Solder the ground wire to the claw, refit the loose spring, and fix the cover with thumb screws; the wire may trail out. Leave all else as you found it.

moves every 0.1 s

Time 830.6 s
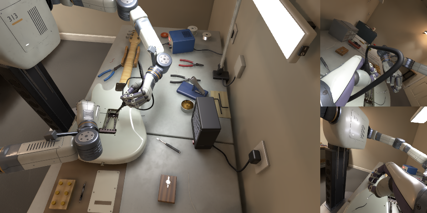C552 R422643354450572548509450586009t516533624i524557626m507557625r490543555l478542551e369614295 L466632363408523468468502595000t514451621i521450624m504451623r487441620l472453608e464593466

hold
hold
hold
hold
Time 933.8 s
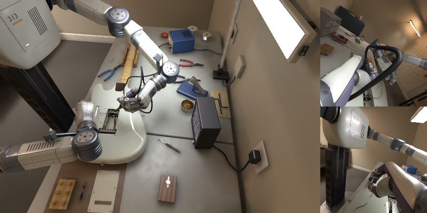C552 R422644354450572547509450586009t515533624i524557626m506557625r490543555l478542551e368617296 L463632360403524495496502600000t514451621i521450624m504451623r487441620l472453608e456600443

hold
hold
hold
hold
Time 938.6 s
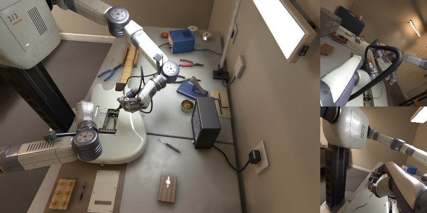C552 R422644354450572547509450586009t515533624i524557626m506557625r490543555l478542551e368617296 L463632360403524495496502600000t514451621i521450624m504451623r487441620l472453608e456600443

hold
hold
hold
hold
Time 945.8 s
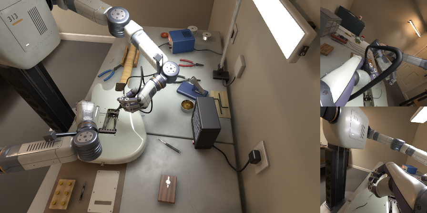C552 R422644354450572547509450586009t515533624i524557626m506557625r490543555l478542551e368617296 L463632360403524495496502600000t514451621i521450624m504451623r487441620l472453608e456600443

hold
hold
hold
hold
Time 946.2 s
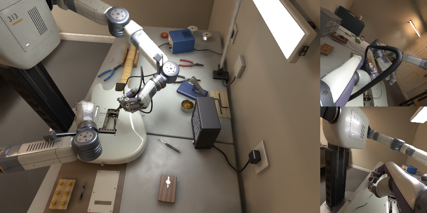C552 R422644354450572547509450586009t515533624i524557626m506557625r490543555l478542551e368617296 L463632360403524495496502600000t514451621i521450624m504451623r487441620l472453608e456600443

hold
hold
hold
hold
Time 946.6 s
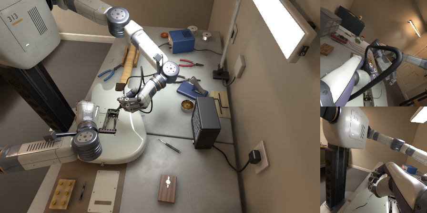C552 R422644354450572547509450586009t515533624i524557626m506557625r490543555l478542551e368617296 L463632360403524495496502600000t514451621i521450624m504451623r487441620l472453608e456600443

hold
hold
hold
hold
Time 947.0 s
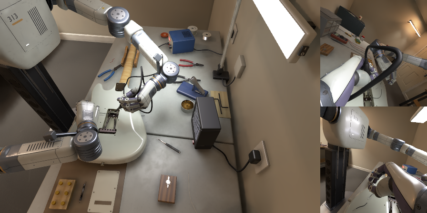C552 R422644354450572547509450586009t515533624i524557626m506557625r490543555l478542551e368617296 L463632360403524495496502600000t514451621i521450624m504451623r487441620l472453608e456600443

hold
hold
hold
hold
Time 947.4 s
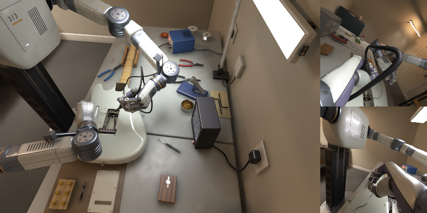C552 R422644354450572547509450586009t515533624i524557626m506557625r490543555l478542551e368617296 L463632360403524495496502600000t514451621i521450624m504451623r487441620l472453608e456600443

hold
hold
hold
hold
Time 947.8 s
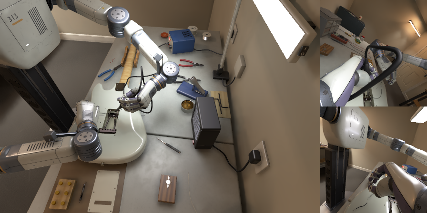C552 R422644354450572547509450586009t515533624i524557626m506557625r490543555l478542551e368617296 L463632360403524495496502600000t514451621i521450624m504451623r487441620l472453608e456600443

hold
hold
hold
hold
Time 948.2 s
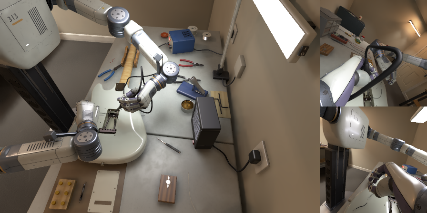C552 R422644354450572547509450586009t515533624i524557626m506557625r490543555l478542551e368617296 L463632360403524495496502600000t514451621i521450624m504451623r487441620l472453608e456600443

hold
hold
hold
hold
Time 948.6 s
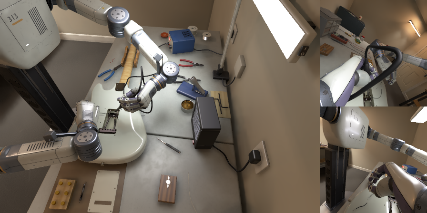C552 R422644354450572547509450586009t515533624i524557626m506557625r490543555l478542551e368617296 L463632360403524495496502600000t514451621i521450624m504451623r487441620l472453608e456600443

hold
hold
hold
hold
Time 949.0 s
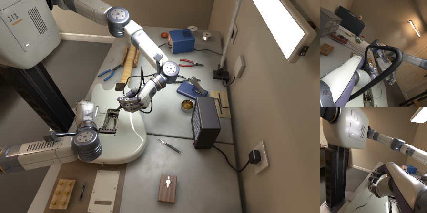C552 R422644354450572547509450586009t515533624i524557626m506557625r490543555l478542551e368617296 L463632360403524495496502600000t514451621i521450624m504451623r487441620l472453608e456600443

hold
hold
hold
hold
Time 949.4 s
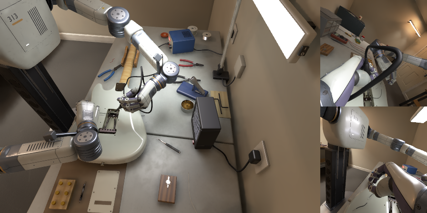C552 R422644354450572547509450586009t515533624i524557626m506557625r490543555l478542551e368617296 L463632360403524495496502600000t514451621i521450624m504451623r487441620l472453608e456600443

hold
hold
hold
hold
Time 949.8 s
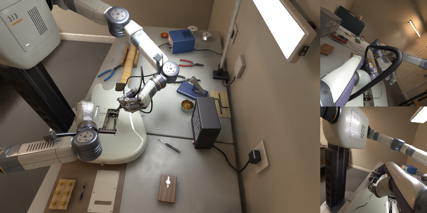C552 R422644354450572547509450586009t515533624i524557626m506557625r490543555l478542551e368617296 L463632360403524495496502600000t514451621i521450624m504451623r487441620l472453608e456600443

hold
hold
hold
hold
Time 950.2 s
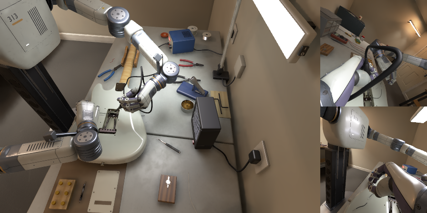C552 R422644354450572547509450586009t515533624i524557626m506557625r490543555l478542551e368617296 L463632360403524495496502600000t514451621i521450624m504451623r487441620l472453608e456600443

hold
hold
hold
hold
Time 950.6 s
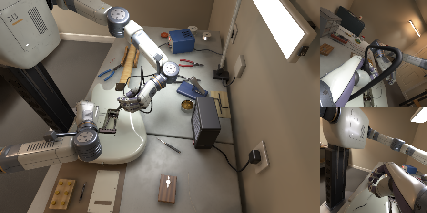C552 R422644354450572547509450586009t515533624i524557626m506557625r490543555l478542551e368617296 L463632360403524495496502600000t514451621i521450624m504451623r487441620l472453608e456600443

hold
hold
hold
hold
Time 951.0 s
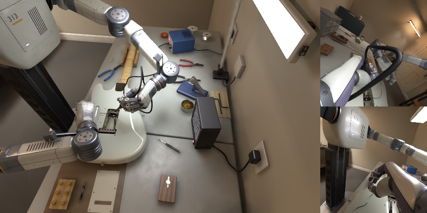C552 R422644354450572547509450586009t515533624i524557626m506557625r490543555l478542551e368617296 L463632360403524495496502600000t514451621i521450624m504451623r487441620l472453608e456600443

hold
hold
hold
hold
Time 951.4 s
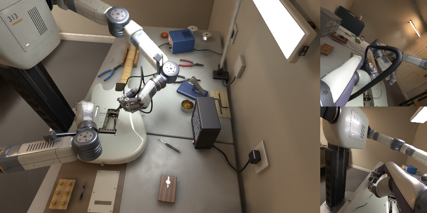C552 R422644354450572547509450586009t515533624i524557626m506557625r490543555l478542551e368617296 L463632360403524495496502600000t514451621i521450624m504451623r487441620l472453608e456600443

hold
hold
hold
hold
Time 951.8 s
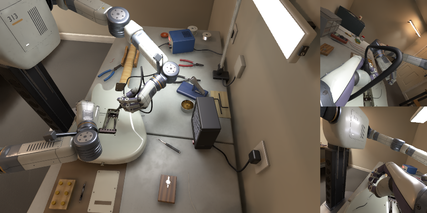C552 R422644354450572547509450586009t515533624i524557626m506557625r490543555l478542551e368617296 L463632360403524495496502600000t514451621i521450624m504451623r487441620l472453608e456600443

hold
hold
hold
hold
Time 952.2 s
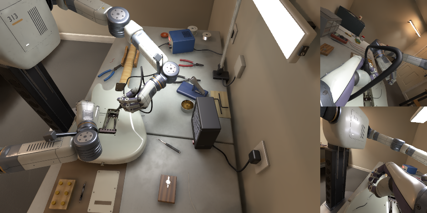C552 R422644354450572547509450586009t515533624i524557626m506557625r490543555l478542551e368617296 L463632360403524495496502600000t514451621i521450624m504451623r487441620l472453608e456600443

hold
hold
hold
hold
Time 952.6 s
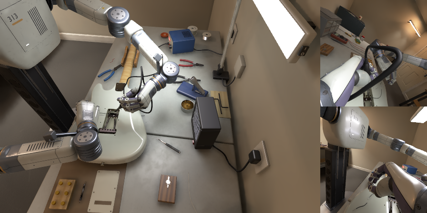C552 R422644354450572547509450586009t515533624i524557626m506557625r490543555l478542551e368617296 L463632360403524495496502600000t514451621i521450624m504451623r487441620l472453608e456600443

hold
hold
hold
hold
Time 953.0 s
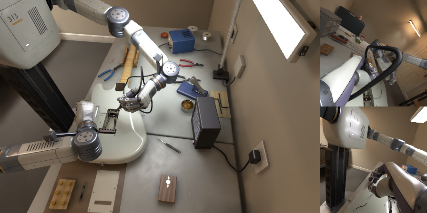C552 R422644354450572547509450586009t515533624i524557626m506557625r490543555l478542551e368617296 L463632360403524495496502600000t514451621i521450624m504451623r487441620l472453608e456600443

hold
hold
hold
hold
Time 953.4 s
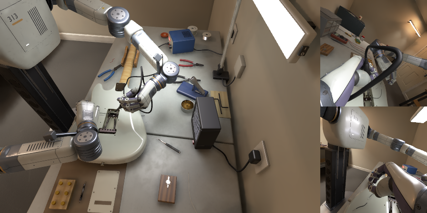C552 R422644354450572547509450586009t515533624i524557626m506557625r490543555l478542551e368617296 L463632360403524495496502600000t514451621i521450624m504451623r487441620l472453608e456600443

hold
hold
hold
hold
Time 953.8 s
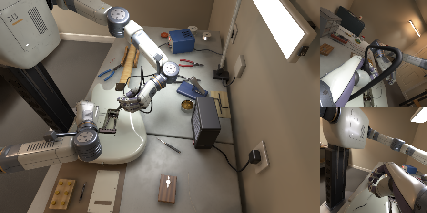C552 R422644354450572547509450586009t515533624i524557626m506557625r490543555l478542551e368617296 L463632360403524495496502600000t514451621i521450624m504451623r487441620l472453608e456600443

hold
hold
hold
hold
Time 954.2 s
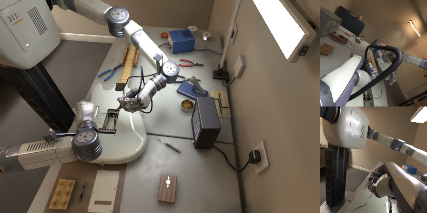C552 R422644354450572547509450586009t515533624i524557626m506557625r490543555l478542551e368617296 L463632360403524495496502600000t514451621i521450624m504451623r487441620l472453608e456600443

hold
hold
hold
hold
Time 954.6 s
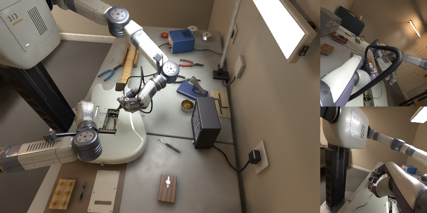C552 R422644354450572547509450586009t515533624i524557626m506557625r490543555l478542551e368617296 L463632360403524495496502600000t514451621i521450624m504451623r487441620l472453608e456600443

hold
hold
hold
hold
